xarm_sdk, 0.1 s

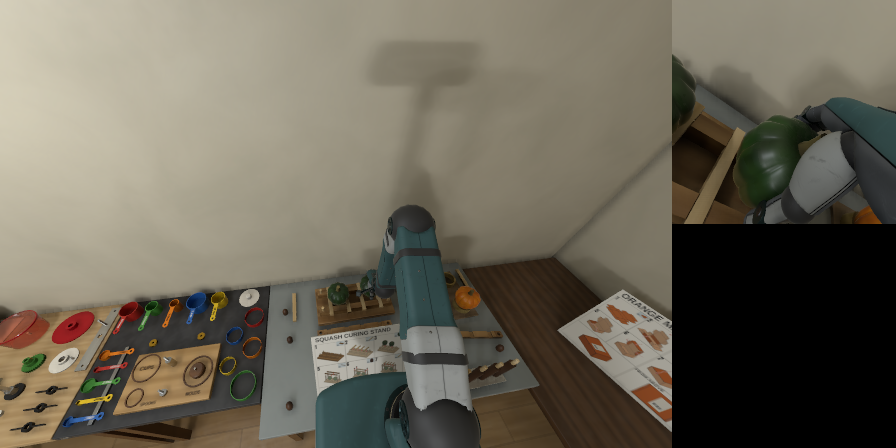R 559 -31 133, 5 0 -100, 99 -9 5, 92, tips 14 -2 124, 21 106 121, 5 103 126. Base. Camera 23 167 1033, 73 -6 -68, -8 -100 0
arm.set_servo_cartesian([558.7, -30.9, 132.9, 177.0, 0.0, 84.7])
arm.set_gripper_position(814)
arm.move_thumb(14.5, -2.2, 124.2)
arm.move_index(21.2, 106.3, 121.4)
arm.move_middle(4.8, 103.0, 126.1)
base.move(0.0, 0.0, 0.0)

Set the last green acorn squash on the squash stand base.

arm.set_servo_cartesian([558.5, -31.3, 131.8, 176.9, 0.0, 84.6])
arm.set_gripper_position(680)
arm.move_thumb(14.6, 20.6, 125.3)
arm.move_index(20.5, 95.1, 124.4)
arm.move_middle(4.7, 93.0, 126.5)
